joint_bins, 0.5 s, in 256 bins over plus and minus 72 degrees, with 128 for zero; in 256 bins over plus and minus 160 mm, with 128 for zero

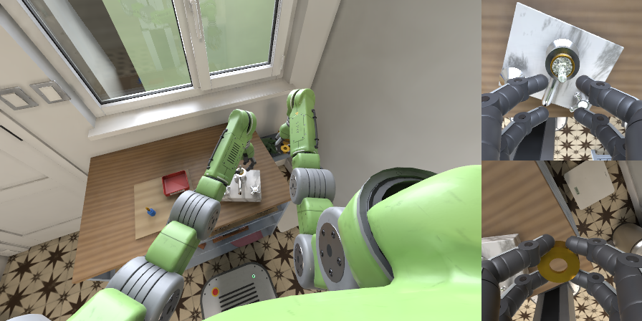R joints 23 4 76 26 130 134 -137, 531 -390 189, 0 0 -100, -43 -90 0, 9, tips 21 -14 143, 18 12 144, -18 14 145, -18 -20 145. L joints -40 32 37 36 132 131 -97, 511 -169 172, 0 0 -100, 0 -100 0, 26, tips 18 21 147, 18 -21 147, -18 -21 147, -18 21 147. Torso joints 770. Base. Camera 104 -26 807, 56 -19 -81, -32 -95 0

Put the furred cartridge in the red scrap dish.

128 128 128 128 128 128 128 0 128 128 128 128 128 128 128 128 128 128 128 128 128 128 121 130 134 119 134 16 128 121 128 128 134 128 128 134 128 128 122 128 128 128 128 128
